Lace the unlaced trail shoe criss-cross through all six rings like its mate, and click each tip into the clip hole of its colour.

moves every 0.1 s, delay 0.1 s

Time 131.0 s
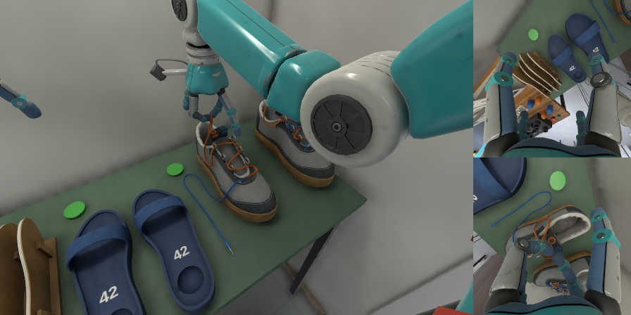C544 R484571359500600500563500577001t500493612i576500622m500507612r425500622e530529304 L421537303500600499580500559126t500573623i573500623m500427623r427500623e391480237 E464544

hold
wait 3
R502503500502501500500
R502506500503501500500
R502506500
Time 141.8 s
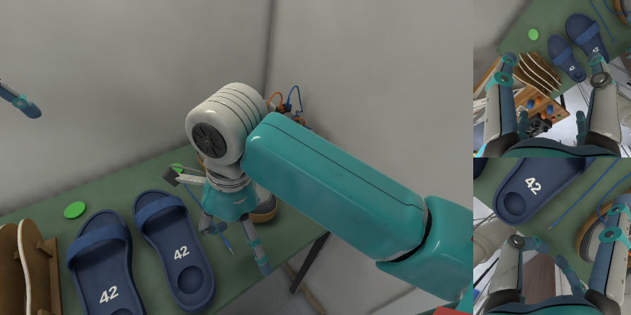C544 R496589306500600500583500555016t500486611i596500608m500515611r404500609e557546269 L421537303500600499580500559126t500573623i573500623m500427623r427500623e391480238 E464544

hold
R500506500
R500518500
R501527500
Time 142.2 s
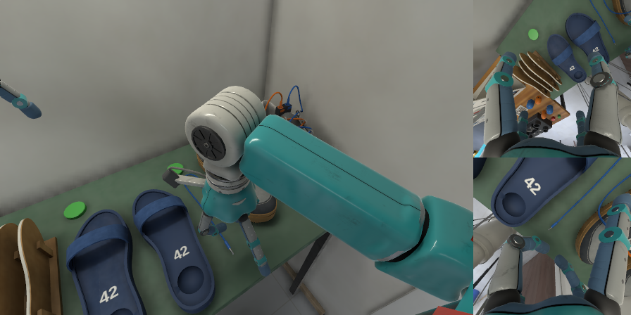C544 R496591306500600500583500555016t500486611i596500608m500515611r404500609e557546269 L421537303500600499580500559126t500573623i573500623m500427623r427500623e391480238 E464544

R501529500500501500500
R500526500
R500520499
R500512500
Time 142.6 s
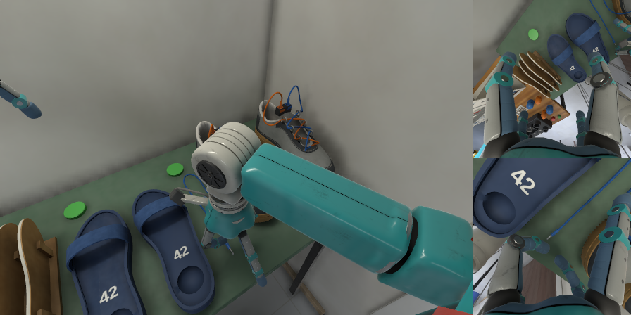C544 R496603306500600500584500555016t500486611i596500608m500515611r404500609e557546268 L421537303500600499580500559126t500573623i573500623m500427623r427500623e391480238 E464544

R501505500
hold
hold
R500498499
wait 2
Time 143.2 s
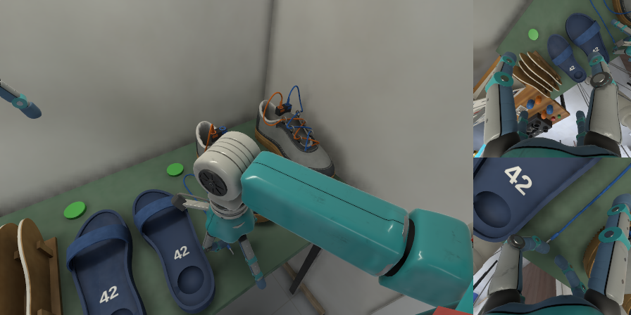C544 R496606306500600500584500555016t500486611i596500608m500515611r404500609e557546268 L421537303500600499580500559126t500573623i573500623m500427623r427500623e391480238 E464544

R500500500
R499503502
R497507504
R497510505
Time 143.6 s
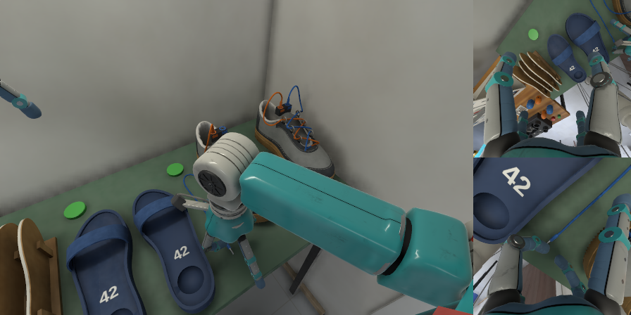C544 R495607307500600500584500555016t500486611i596500608m500515611r404500609e557546269 L421537303500600499580500559126t500573623i573500623m500427623r427500623e391480238 E464544

R497511505500501500500e498499508
R498511504
R499510503
R499510501
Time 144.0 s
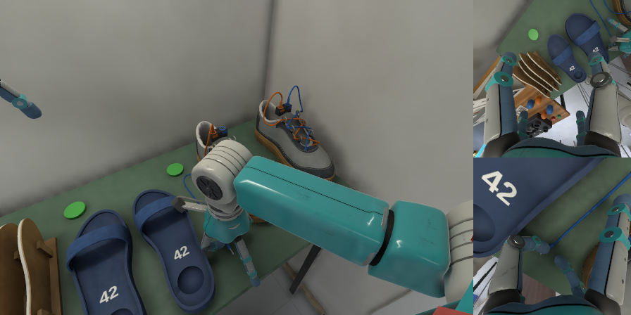C544 R494612309500600500584500554016t500486611i596500608m500515611r404500609e555546272 L421537303500600499580500559126t500573623i573500623m500427623r427500623e391480238 E464544

R499508500
R500504500
hold
hold
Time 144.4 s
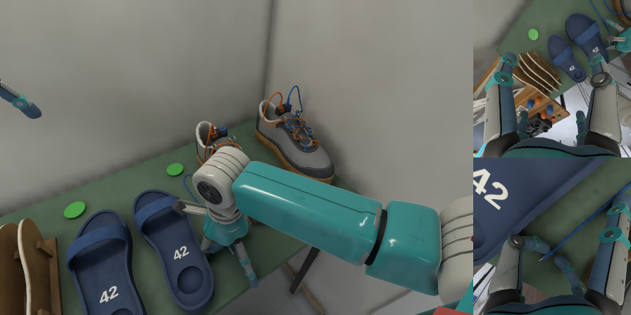C544 R494615309500600500584500554015t500486611i596500608m500515611r404500609e554546273 L421537303500600499580500559126t500573623i573500623m500427623r427500623e391480238 E464544

Rt500504500m500496500
Rt500505500
Rm500496500
Rt500505500m500495500
Rt500505500
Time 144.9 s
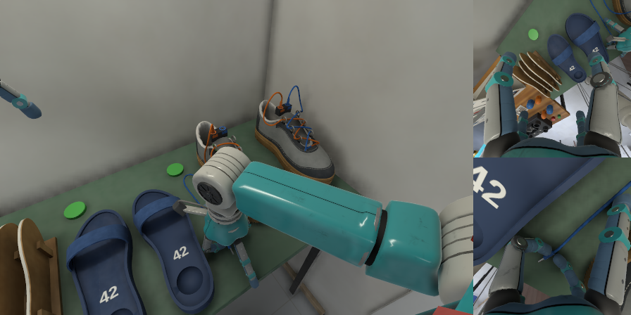C544 R494615309500600500584500554008t500490611i596500608m500511611r404500609e554546272 L421537303500600499580500559126t500573623i573500623m500427623r427500623e391480238 E464544

Rt500505500m500495500
Rt500500499m500499499
Rt500501497i498500502m500496496r501500501
Rt500502497i495500504m500495496r504500504
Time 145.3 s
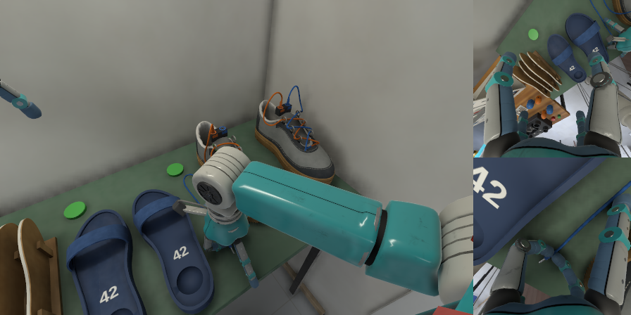C544 R494615309500600500584500554002t500494612i596500608m500509612r404500609e554546272 L421537303500600499580500559126t500573623i573500623m500427623r427500623e391480238 E464544

R500495500t500503498i493500505r506500505
R500489500i494500505r506500505
R500481499i495500504r505500504
R500472500501500501500i494500504r504500503
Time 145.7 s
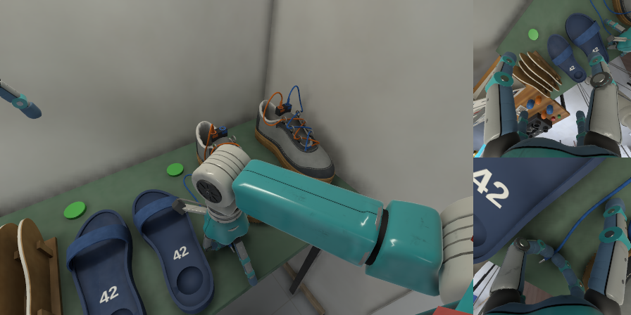C544 R494614309500600500584500554001t500494610i590500613m500508610r409500613e554546272 L421537303500600499580500559126t500573623i573500623m500427623r427500623e391480238 E464544

R499462501503500502500i496500503
R498456503506500504500i496500502
R495453506508500505500i496500502r501500501e506501499
R494455508509500506500e504500503
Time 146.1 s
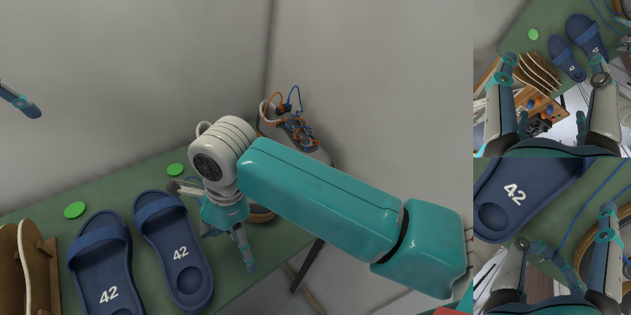C544 R493599310497600505584500554001t500494610i586500617m500508610r413500616e557546270 L421537303500600499580500559126t500573623i573500623m500427623r427500623e391480238 E464544

R493461510508500506500i496500502
R493469509506500504500
R495482506504500502500
hold
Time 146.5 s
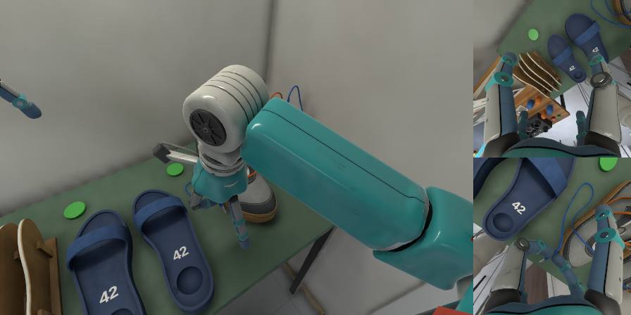C544 R490582314489598516584501554001t500494610i581500619m500508610r413500616e557546271 L421537303500600499580500559126t500573623i573500623m500427623r427500623e391480238 E464544

hold
hold
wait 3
R501498500500499500500
R501499500500497500500
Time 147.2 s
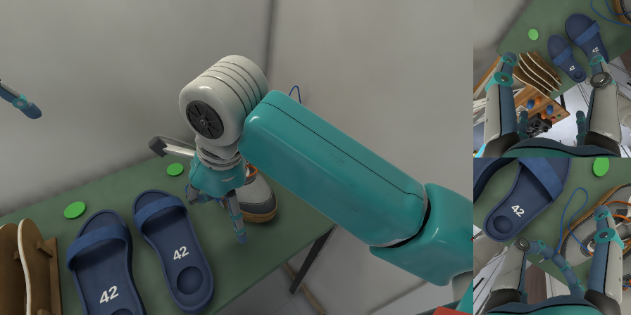C544 R489581315488598517584500554001t500494610i580500620m500508610r414500617e557546272 L421537303500600499580500559126t500573623i573500623m500427623r427500623e391480238 E464544

R501499501501493499500e501500501
R502500502501489498500e500500499
R503500504502486498500e501500499
R504500505503483498500e503501500
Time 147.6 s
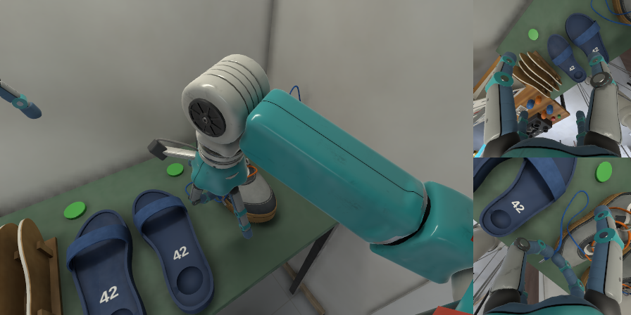C544 R490581316488598517577498564001t500494610i580500620m500508610r414500617e557546272 L421537303500600499580500559126t500573623i573500623m500427623r427500623e391480238 E464544

R504500505503480498500e503501500
R505500506503477498500e503500499
R505499507505475498500e504500499
R505499508506473498500e505500498
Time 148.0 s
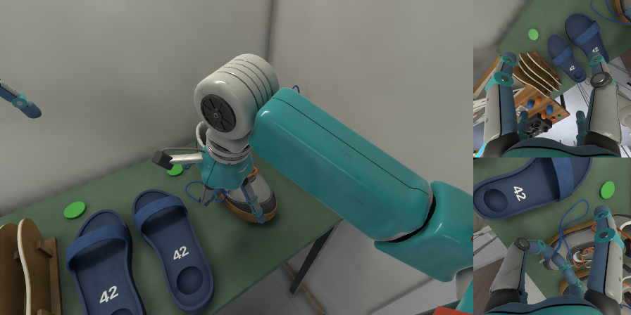C544 R491582319486597517553493585001t500494610i580500620m500508610r414500617e558546272 L421537303500600499580500559126t500573623i573500623m500427623r427500623e391480238 E464544

R506500508506472498500e505501498
R506499508506471499500e505501497
R507499508506471499500e506500497
R507498509506471500500e505500497
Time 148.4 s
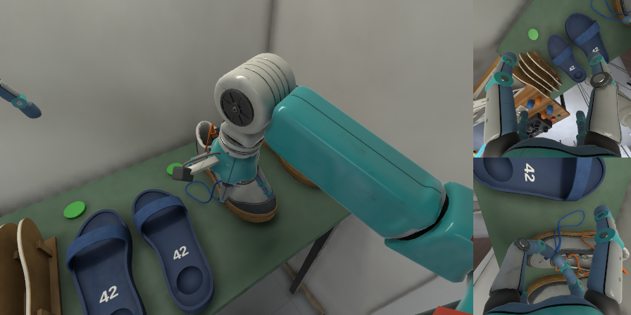C544 R494582323480596518513484598001t500494610i580500620m500508610r414500617e560547271 L421537303500600499580500559126t500573623i573500623m500427623r427500623e391480238 E464544

R507499509506472501500e505500497
R507498508505473501500e505500498
R507498508505475501500e504500499
R506498508505477502500e503500499
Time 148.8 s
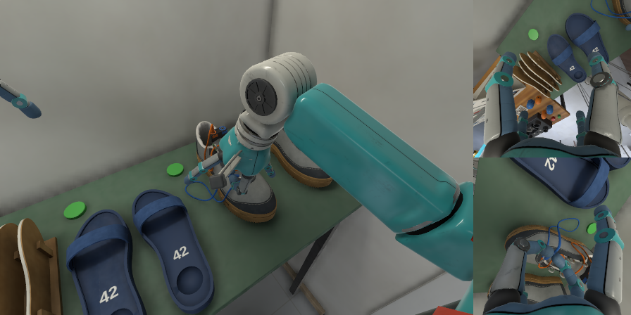C544 R496582327472595516473476593001t500494610i580500620m500508610r414500617e563547270 L421537303500600499580500559126t500573623i573500623m500427623r427500623e391480238 E464544

R506498507504479502500e502500500
R506497506504480502500e501500501
R505497506503483502500e501500502
R504498505502486502500e501500502
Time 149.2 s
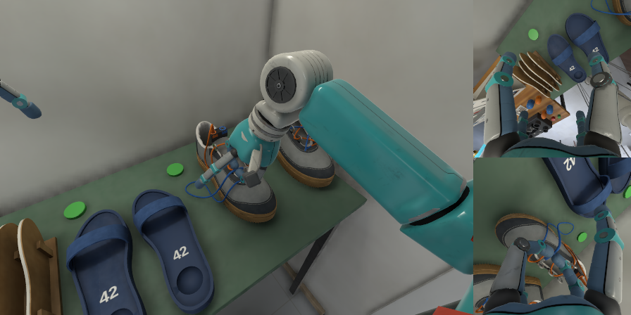C544 R499581330465593512447470580001t500494610i580500620m500508610r414500617e564547270 L421537303500600499580500559126t500573623i573500623m500427623r427500623e391480238 E464544

R504498504502489502500e500500502
R503498502502492501500e500500501
R502498501501495501500
hold
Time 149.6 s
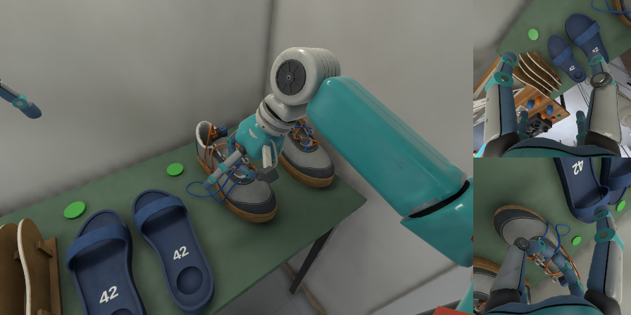C544 R500581331461592508437467570001t500494610i580500620m500508610r414500617e564547271 L421537303500600499580500559126t500573623i573500623m500427623r427500623e391480238 E464544

hold
hold
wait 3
R499503507499496500500
R497507514498492501500
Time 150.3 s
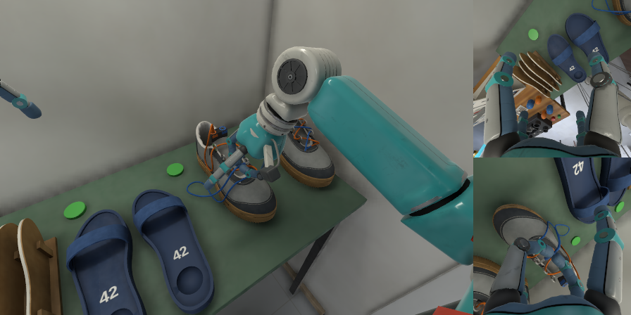C544 R500581332460591507436467569001t500494610i580500620m500508610r414500617e564547271 L421537303500600499580500559126t500573623i573500623m500427623r427500623e391480238 E464544

R499512515498490502500
R501516511498490502500
R503514508498492501500
R504509507499494501500
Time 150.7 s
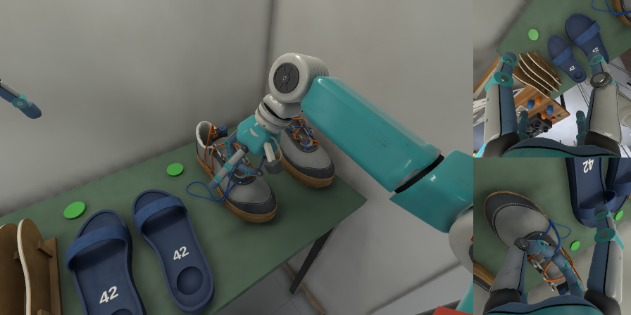C544 R499587337458591498427467561001t500494610i580500620m500508610r414500617e565546279 L421537303500600499580500559126t500573623i573500623m500427623r427500623e391480237 E464544

R504505507501497500500
R504502506502499499500
R504502504503500498500
R504501504503500498500
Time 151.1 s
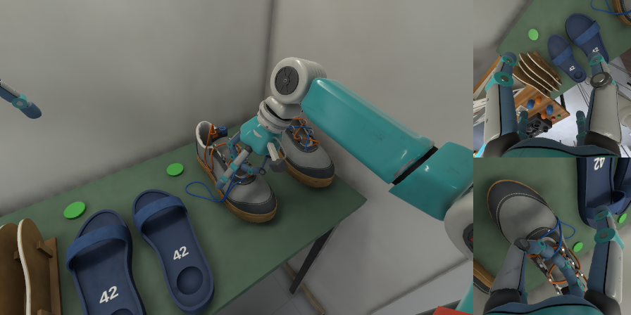C544 R501590340459591498425467557001t500494610i580500620m500508610r414500617e566545283 L421537303500600499580500559126t500573623i573500623m500427623r427500623e391480238 E464544

R503500502502500499500
R501499501
hold
hold
hold
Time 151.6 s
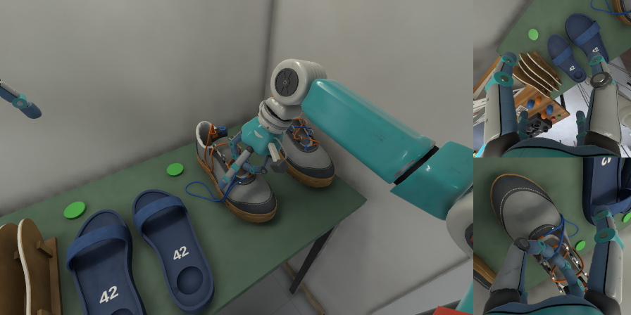C544 R502590341460592500424467556001t500494610i580500620m500508610r414500617e566545283 L421537303500600499580500559126t500573623i573500623m500427623r427500623e391480238 E464544

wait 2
R500500500503505497500
R499500500506509493500
R499500499507510492500
R499500500507511492500
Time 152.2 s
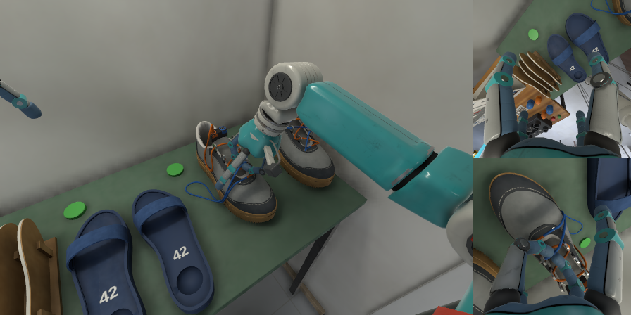C544 R502591342466594508427468561001t500494610i580500620m500508610r414500617e565545281 L421537303500600499580500559126t500573623i573500623m500427623r427500623e391480238 E464544

R500501503506513492500
R501500504505514493500
R502499503500511498500
R503499502496506504500
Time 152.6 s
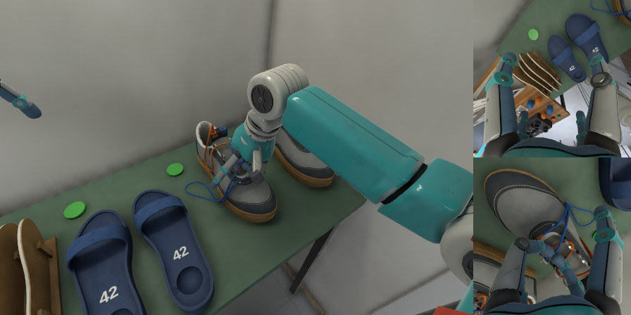C544 R502592343479596521436470571001t500494610i580500620m500508610r414500617e561546278 L421537303500600499580500559126t500573623i573500623m500427623r427500623e391480238 E464544

R503500502493504508500
R503499502493503508500m500496498
R501498501496502505500t500501499m500499499
Rt500499500m500501500
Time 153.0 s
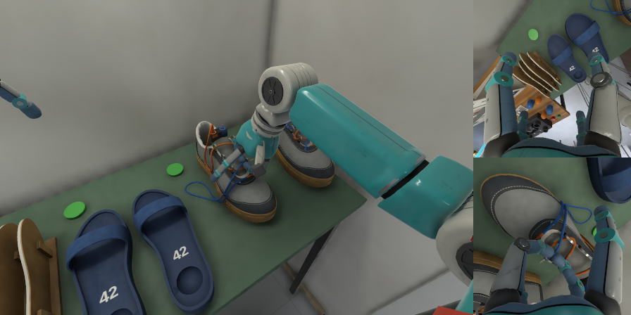C544 R503592344471595514444471577001t500494610i580500620m500508610r414500617e561546278 L421537303500600499580500559126t500573623i573500623m500427623r427500623e391480238 E464544

Rt500498500m500502500
Rt500496500m500503500
Rm500503500
Rt500496500i505500497r497500498
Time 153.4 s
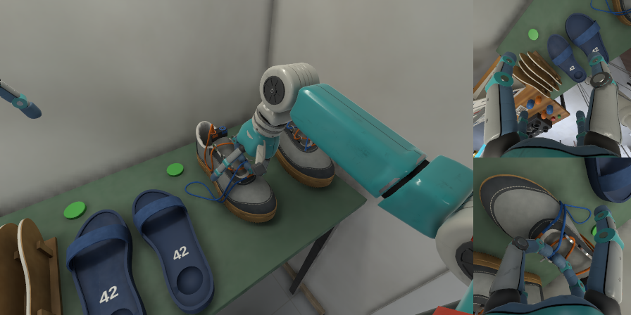C544 R503592344470595513444471578007t500491610i580500620m500510610r414500617e561546278 L421537303500600499580500559126t500573623i573500623m500427623r427500623e391480238 E464544

Ri508500495r495500496
R501498500500500501500i510500494r493500495
R503491501499501503500i509500494r493500495
R506484502499502506500t500499501i508500494r494500495
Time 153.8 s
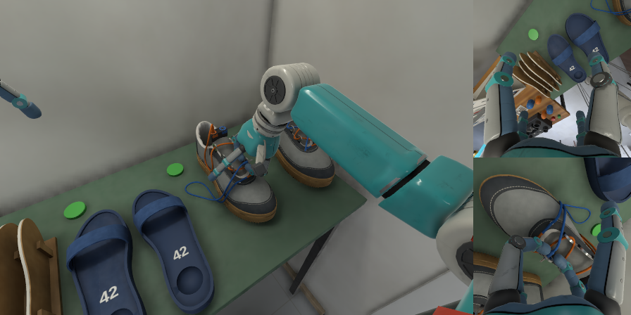C544 R503591344469594513444471578011t500488610i588500615m500512611r409500613e561546278 L421537303500600499580500559126t500573623i573500623m500427623r427500623e391480238 E464544

R510484506498503509500
R514489509497504511500i504500497
R516496511496505512500r498500498e506500499
R515501511496505511500i502500499
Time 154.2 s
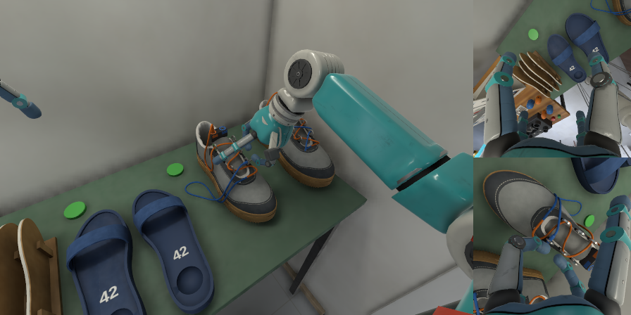C544 R507586347457590512453467582012t500487611i595500609m500512611r405500610e564546278 L421537303500600499580500559126t500573623i573500623m500427623r427500623e391480238 E464544

R509501506498503507500
R504499502r498500498
Ri501500499r497500497
Ri502500498
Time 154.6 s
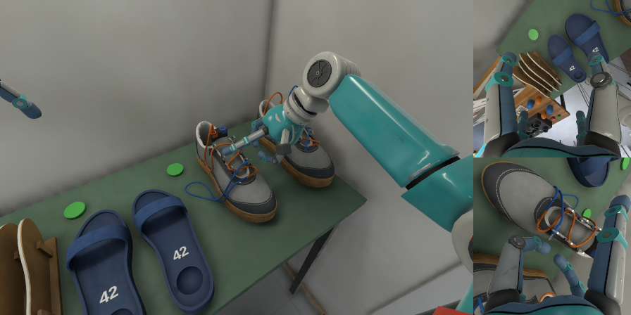C544 R510587350450586511459465584012t500487611i595500610m500512611r406500610e565546278 L421537303500600499580500559126t500573623i573500623m500427623r427500623e391480238 E464544

hold
Rr498500498
hold
hold
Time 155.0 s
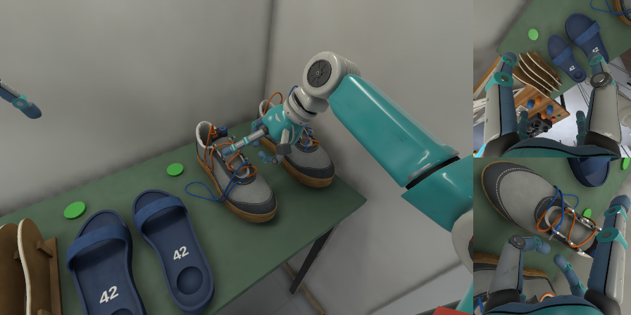C544 R510587350450586511459465584012t500487611i595500610m500512611r406500610e565546278 L421537303500600499580500559126t500573623i573500623m500427623r427500623e391480238 E464544

hold
R499502498499494498500
R497504496499489496500
R495505496499487495500
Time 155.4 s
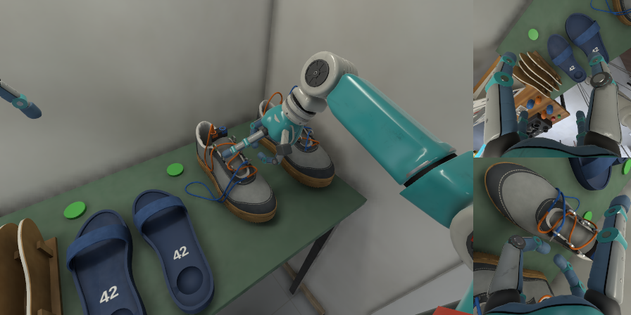C544 R510588349451587507453467582012t500487611i595500610m500512611r406500611e566546279 L421537303500600499580500559126t500573623i573500623m500427623r427500623e391480238 E464544

R495506496498488496500
R495507497499492497500
R495508497
R496506498
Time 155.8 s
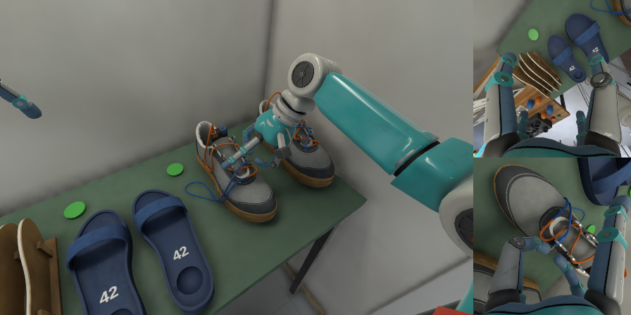C544 R508591348456590499440471575012t500487611i595500610m500512611r406500611e565545284 L421537303500600499580500559126t500573623i573500623m500427623r427500623e391480238 E464544

R497505499
hold
hold
hold
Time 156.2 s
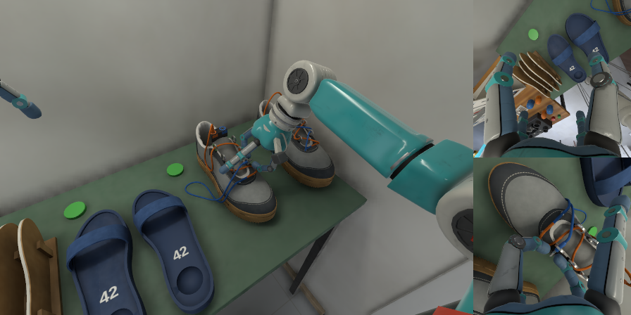C544 R506593347456590499440471575012t500487611i595500610m500512611r406500611e564545284 L421537303500600499580500559126t500573623i573500623m500427623r427500623e391480238 E464544

Rt500505500m500496501
R500499499
Rt500505500m500495500
Rt500505500m500494500
Rt500505500m500494500
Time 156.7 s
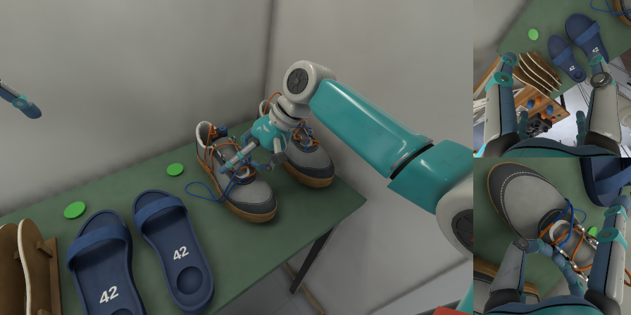C544 R506593347456590500440471575003t500492611i595500610m500508611r406500611e564545284 L421537303500600499580500559126t500573623i573500623m500427623r427500623e391480238 E464544

Rt500501499i501500499m500498499
Rt500504497i500500499m500495496r499500499
Ri497500502m500494494r502500502
R501499500500501501500i496500503m500494495r504500503
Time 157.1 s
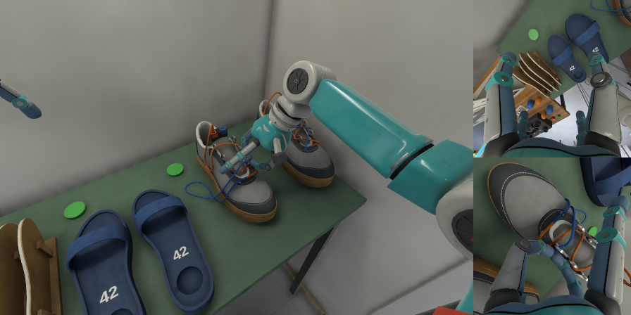C544 R506593347456590500440471575000t500494611i593500611m500506612r407500611e564545284 L421537303500600499580500559126t500573623i573500623m500427623r427500623e391480238 E464544

R503500502499503503500i496500503r504500503
R504502502499505504500r504500503
R505502502499506505500i499500500m500494496r505500503
R504501501499505504500
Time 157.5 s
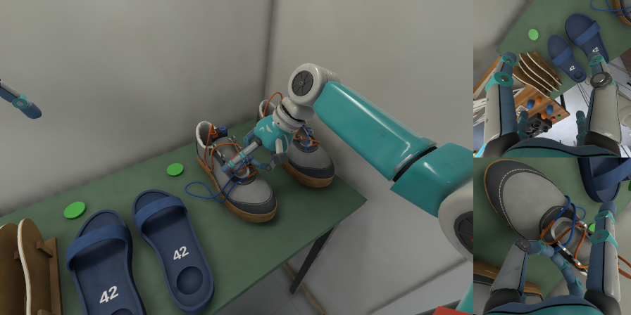C544 R507594348452588501446469578000t500494612i586500617m500506612r411500615e565545283 L421537303500600499580500559126t500573623i573500623m500427623r427500623e391480238 E464544

R502500500
Rr504500503
Rr505500503
hold
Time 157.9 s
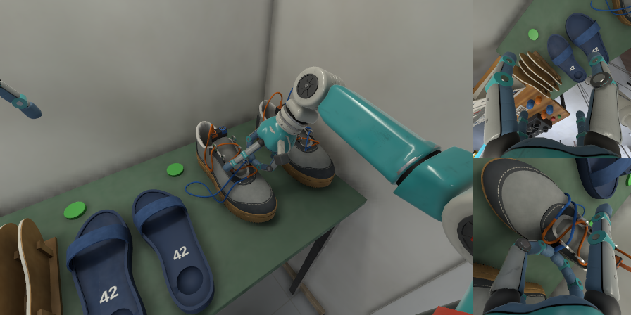C544 R508595349450586502449469580000t500494612i583500619m500506612r416500618e565545282 L421537303500600499580500559126t500573623i573500623m500427623r427500623e391480238 E464544

Rr501500500
Rr501500500
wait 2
R503500504501501499500
R505501508501502499500
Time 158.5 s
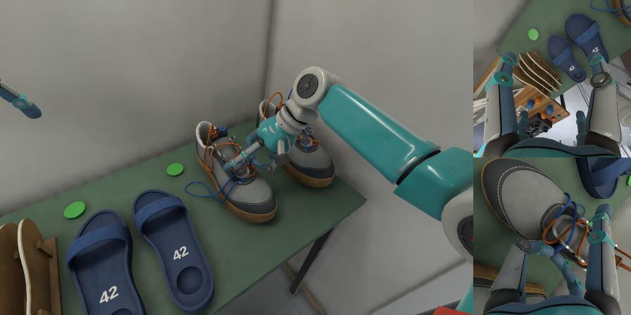C544 R508595349450587502449469580000t500494612i583500619m500506612r420500620e565545282 L421537303500600499580500559126t500573623i573500623m500427623r427500623e391480238 E464544

R506501509
R506500509500502500500
R504493505499504502500
R501486500497504504500i504500497m500496497r499500500
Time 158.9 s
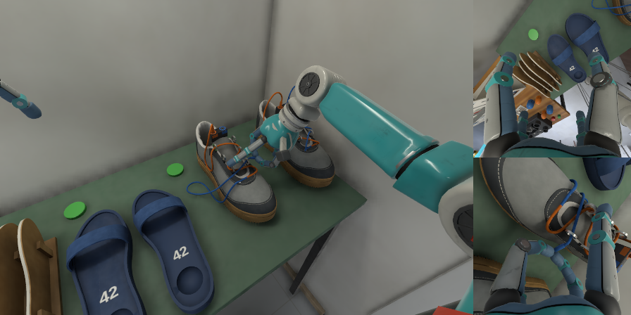C544 R510595353450587504452469582000t500494612i583500619m500506612r420500620e565545284 L421537303500600499580500559126t500573623i573500623m500427623r427500623e391480238 E464544

R497481493t500503498i506500496r497500498
R495479490500501500500r496500498
R495476492503501497500i506500495r496500497
R497474495505501495500r496500498
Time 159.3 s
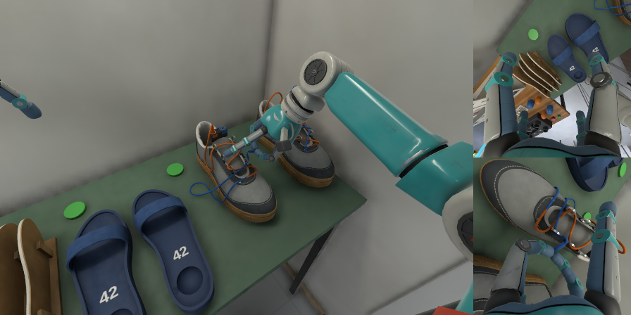C544 R509587350449586504455469584000t500494612i587500616m500506612r417500618e566545283 L421537303500600499580500559126t500573623i573500623m500427623r427500623e391480238 E464544

R498473498507501491500e495501498
R497472500509501488500
R496471501510501488500
R497471501511502488500
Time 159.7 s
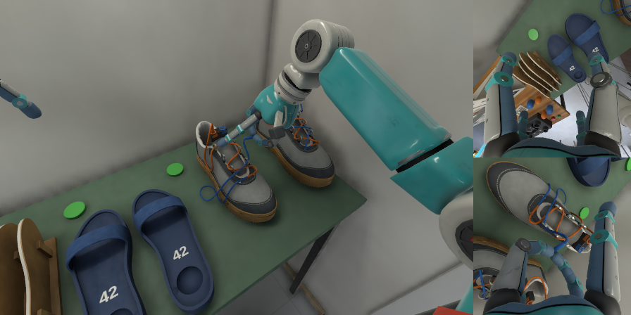C544 R508576350462591516452466581000t500494612i586500617m500506612r414500616e564545282 L421537303500600499580500559126t500573623i573500623m500427623r427500623e391480238 E464544

R497472502511502488500
R497473503510502488500
R498483502506501493500
hold
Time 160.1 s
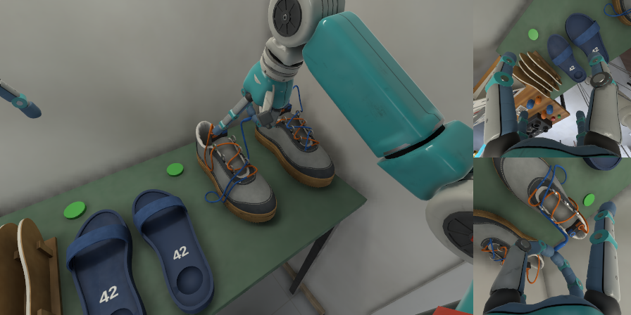C544 R507564352478593531448462576000t500494612i586500617m500506612r414500617e562544285 L421537303500600499580500559126t500573623i573500623m500427623r427500623e391480238 E464544

hold
hold
hold
hold
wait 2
